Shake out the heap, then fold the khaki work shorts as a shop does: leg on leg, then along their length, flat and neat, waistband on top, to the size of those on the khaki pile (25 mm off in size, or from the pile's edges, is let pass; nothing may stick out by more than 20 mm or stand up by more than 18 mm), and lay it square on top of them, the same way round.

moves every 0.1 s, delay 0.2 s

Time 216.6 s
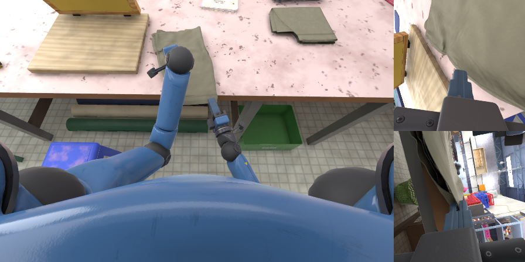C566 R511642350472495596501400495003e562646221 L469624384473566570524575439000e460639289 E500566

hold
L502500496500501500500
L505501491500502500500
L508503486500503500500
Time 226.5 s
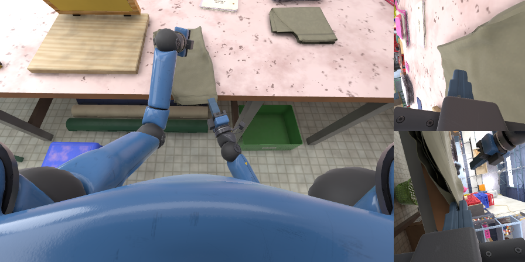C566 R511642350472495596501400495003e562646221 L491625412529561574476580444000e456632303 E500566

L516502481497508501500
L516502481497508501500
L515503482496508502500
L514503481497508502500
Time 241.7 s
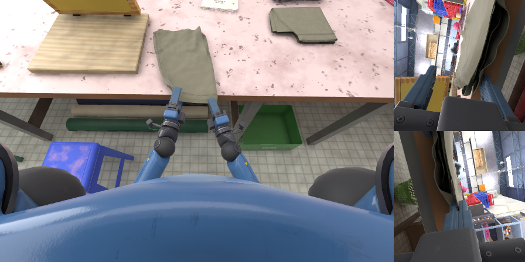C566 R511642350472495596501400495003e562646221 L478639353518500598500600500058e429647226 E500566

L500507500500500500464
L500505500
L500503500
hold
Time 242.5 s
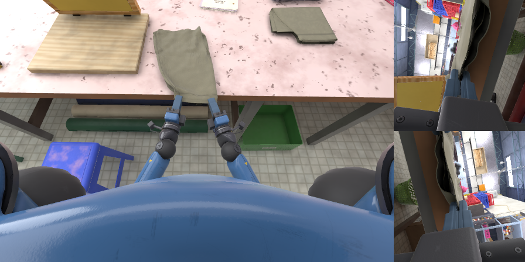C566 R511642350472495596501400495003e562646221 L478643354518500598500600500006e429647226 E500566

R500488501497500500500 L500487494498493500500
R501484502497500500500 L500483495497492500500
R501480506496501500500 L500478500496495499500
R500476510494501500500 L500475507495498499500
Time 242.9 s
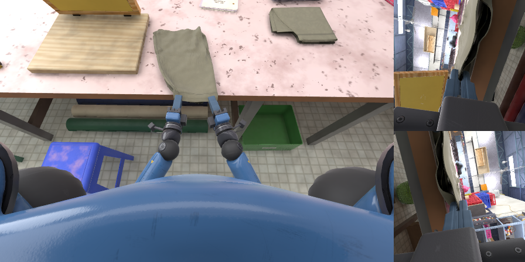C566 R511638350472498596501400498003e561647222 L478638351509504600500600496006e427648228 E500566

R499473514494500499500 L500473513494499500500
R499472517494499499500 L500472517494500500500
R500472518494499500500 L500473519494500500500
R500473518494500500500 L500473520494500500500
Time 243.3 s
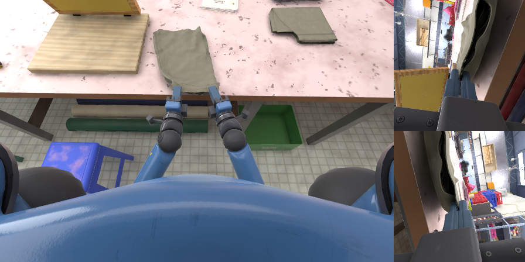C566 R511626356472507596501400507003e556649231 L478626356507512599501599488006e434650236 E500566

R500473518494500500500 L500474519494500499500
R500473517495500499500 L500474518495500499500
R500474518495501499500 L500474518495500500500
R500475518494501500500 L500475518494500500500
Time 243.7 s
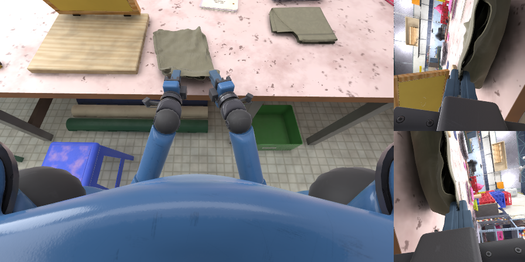C566 R511614364472515595500401515003e549651247 L478615365507520598501598479006e443651252 E500566

R501475518494501500500 L499475518494500500500
R501475519495500500500 L500475519495501499500
R500474518495500500500 L500475519495501499500
R500474517495501499500 L500474518495500500500
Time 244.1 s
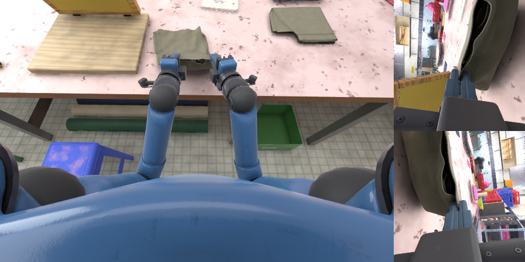C566 R511603373472523593500403524003e543649266 L478604373508528596501596471006e452648270 E500566

R500474517495501499500 L500474517495500500500
R500473517495500500500 L500473516495500500500
R500473516495500500500 L499473516495500500500
R501472515496501500500 L500473515496500499500
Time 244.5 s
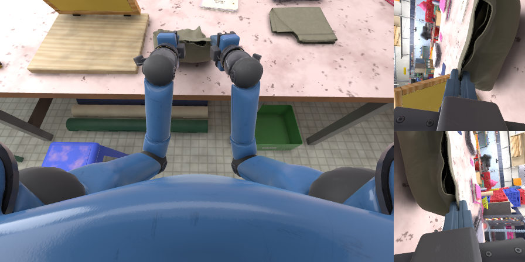C566 R511591380473530592500405531003e538642286 L478592381508536593501593464006e458640289 E500566

R500472515496501500500 L500473515496500499500
R500472514496500500500 L500472515496501500500
R500472514496500500500 L500472515496501500500
R500472514496500500500 L500472514496500500500
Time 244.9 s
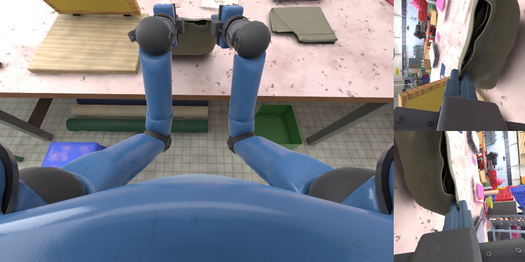C566 R511579387474536590500407537003e535631303 L478580388509542591501591458006e462629305 E500566

R500474512496500499500 L500474512496500500500
R501477510497501499500 L500477510497500500500
R500482507498501500500 L500483507498500499500
R500488504498500500500 L500488504498500499500
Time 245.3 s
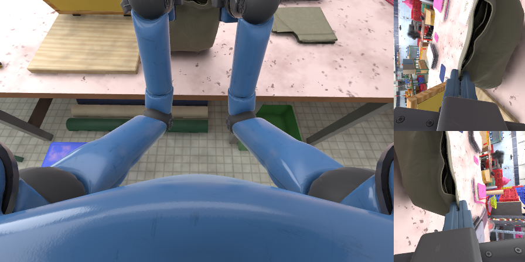C566 R512568393474541587500409542003e533619315 L478569394509547588501588453006e464617316 E500566

R500494502 L500493502
hold
hold
hold
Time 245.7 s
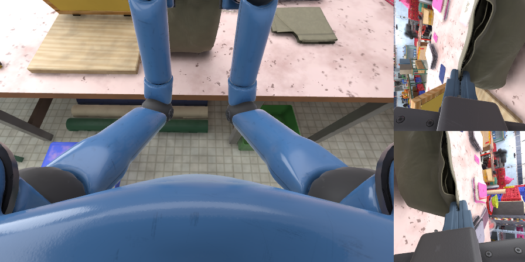C566 R512565394474543587500410544003e533615318 L478566396510548587502587451006e464613319 E500566

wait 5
R500499499
R500497499 L500497499
R500492499e500493500 L500492499e500493500
R500487499e500487499 L500486499e500487499
R500481499e500482499 L500481499e500482499
R500477499e500478501 L500477499e500478501
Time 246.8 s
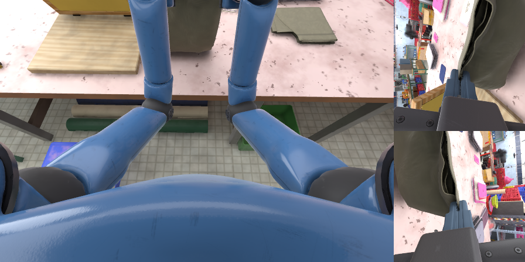C566 R512565394474543587500410544003e533614317 L478566395510548587502587451006e464612319 E500566

R500472499e499475503 L500472499e501474503
R500475499e500477502 L500475499e500476502
R500478499e500479501 L500478499e500478501
R500480500e500481500 L500480500e500480500
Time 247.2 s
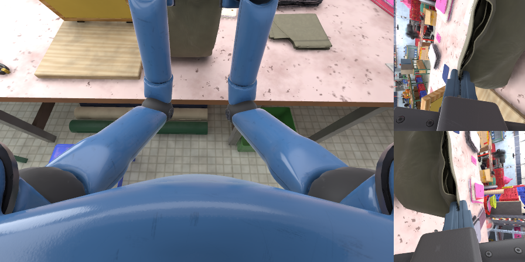C566 R512563394474542587500410544003e532613318 L478564396510548587502587452006e465611320 E500566

R500480500e500480500 L500479500e500480500
R500480499e500480500 L500479499e500480500
R500480499e500481499 L500480499e500481499
R500478499e500479500 L500478499e500479500
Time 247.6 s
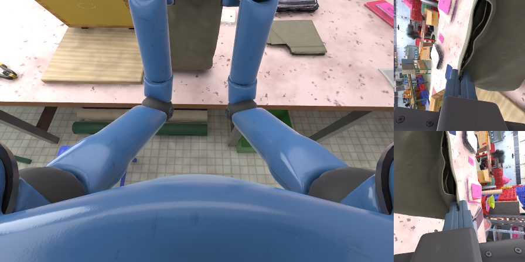C566 R511563394474543587500410544003e532613319 L478564396510548587502587451006e465610320 E500566

R500478499e500479500 L500478499e500479500
R500480499e500480499 L500479499e500480500
R500480500e500481499 L500479499e500480500
R500478500e500479500 L500478499e500479500
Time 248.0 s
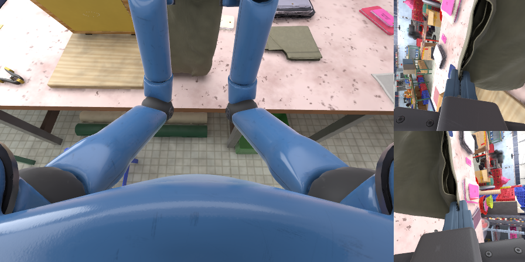C566 R511563394474543587500410544003e532613318 L478565396510548587502587451006e465611320 E500566

R500477499e500478500 L500478499e500478500
R500479499e500479499 L500478499e500479500
R500482499e501483498 L500482499e499482498
R500487499e501487497 L500487500e499487497
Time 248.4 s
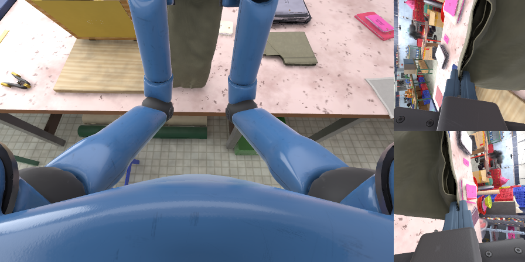C566 R511563394474543587500410544003e532613318 L478565395510548587502587451006e465611319 E500566

R500493500e501493498 L500493500e499493498
hold
hold
hold
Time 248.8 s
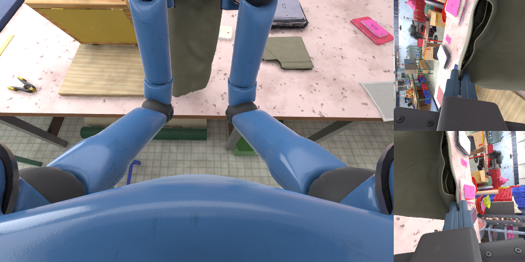C566 R511565394474543587500410544003e533616317 L478567396510548587502587451006e464614319 E500566

R500499499
hold
hold
hold
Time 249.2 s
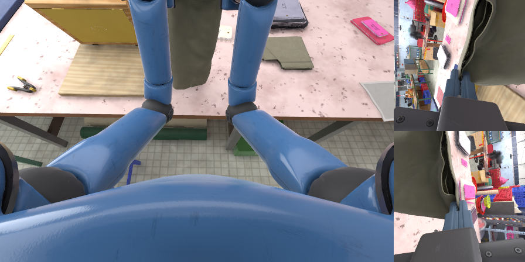C566 R511565394474543587500410544003e533616317 L478566396510548587502587451006e464613319 E500566

hold
hold
hold
hold
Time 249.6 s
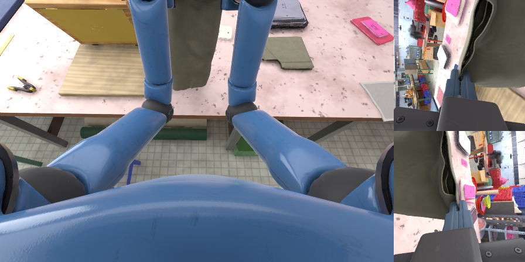C566 R511565394474543587500410544003e533616317 L478566396510548587502587451006e464613319 E500566

hold
hold
hold
hold
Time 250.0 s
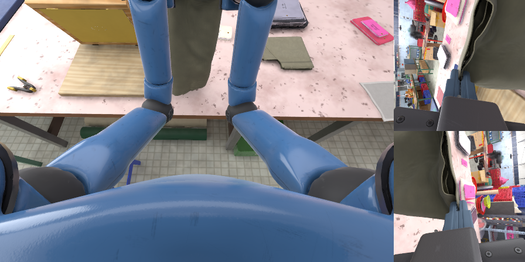C566 R511565394474543587500410544003e532616317 L478566396510548587502587451006e464613319 E500566

hold
hold
hold
hold
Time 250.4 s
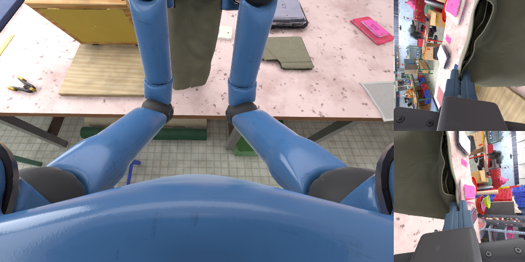C566 R511565394474543587500410544003e532616317 L478566396510548587502587451006e464613319 E500566

hold
hold
hold
hold
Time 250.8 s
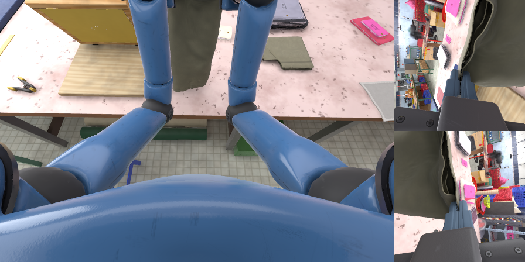C566 R511565394474543587500410544003e532616317 L478566396510548587502587451006e464613319 E500566

hold
hold
hold
hold
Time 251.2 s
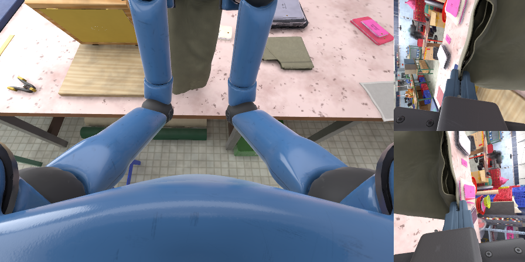C566 R511565394474543587500410544003e532615317 L478566396510548587502587451006e464613319 E500566

hold
hold
hold
hold
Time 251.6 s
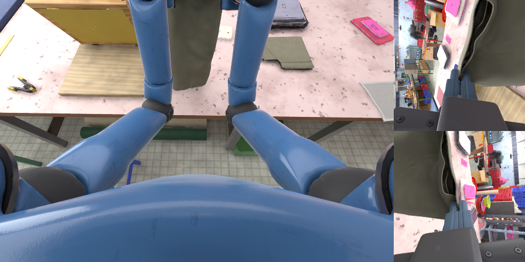C566 R511565394474543587500410544003e532615317 L478566396510548587502587451006e464613319 E500566

hold
hold
hold
hold
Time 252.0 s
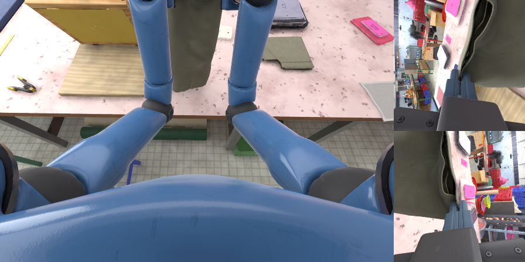C566 R511565394474543587500410544003e532615317 L478566396510548587502587451006e464613319 E500566

hold
hold
hold
hold
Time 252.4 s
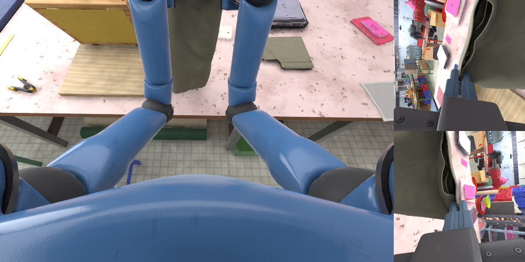C566 R511565394474543587500410544003e532615317 L478566396510548587502587451006e464613319 E500566

hold
hold
hold
hold
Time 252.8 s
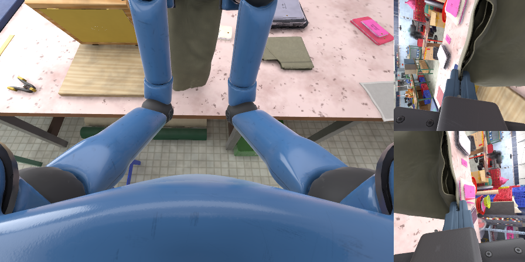C566 R511565394474543587500410544003e532615317 L478566396510548587502587451006e464613319 E500566

hold
hold
hold
hold
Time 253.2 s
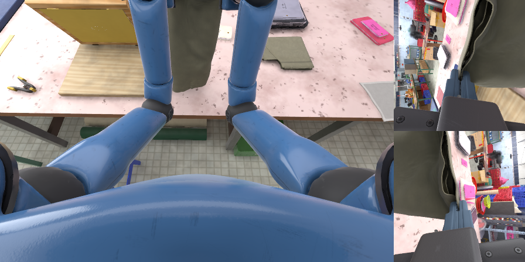C566 R511565394474543587500410544003e532615317 L478566396510548587502587451006e464613319 E500566

hold
hold
hold
hold
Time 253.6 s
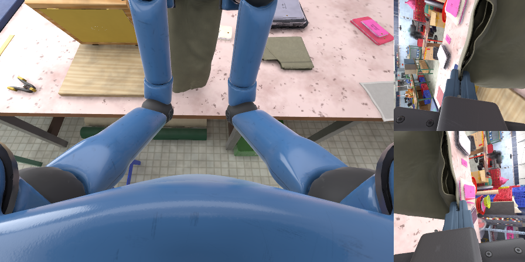C566 R511565394474543587500410544003e533615317 L478566396510548587502587451006e464613319 E500566

hold
hold
hold
B501497500
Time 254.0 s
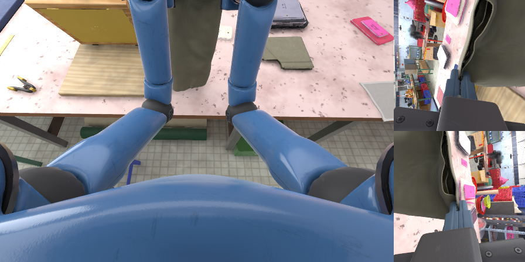C566 R511565394474543587500410544003e532615317 L478566396510548587502587451006e464613319 E500566

B503491500
B505483500
B508474500
B511467500
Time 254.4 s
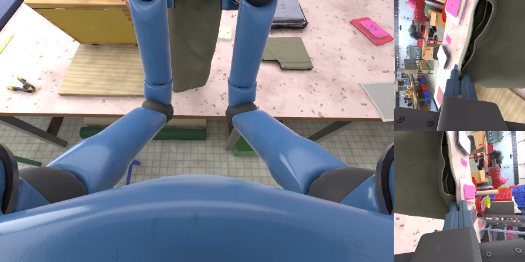C566 R512565394475543587499410544003e535616318 L479566396510548587502587452006e467613319 E500566

B513460500
B514455499
B516450499
B517445500
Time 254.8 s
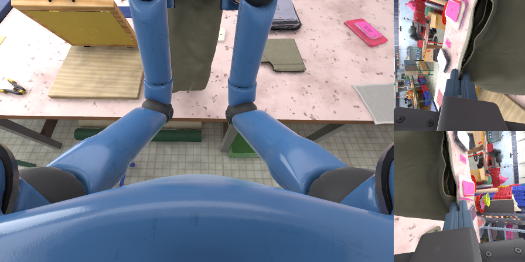C566 R511565394474543587500410544003e536616318 L478566396510548587502587451006e467613319 E500566

B519441500
B520438500
B520436499
B520434499
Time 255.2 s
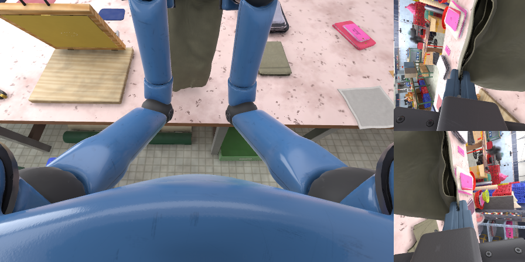C566 R512565394474543587500410544003e536616319 L478566396510548587502587452006e468613320 E500566

B521434500
B521435500
B520437500
B520439500
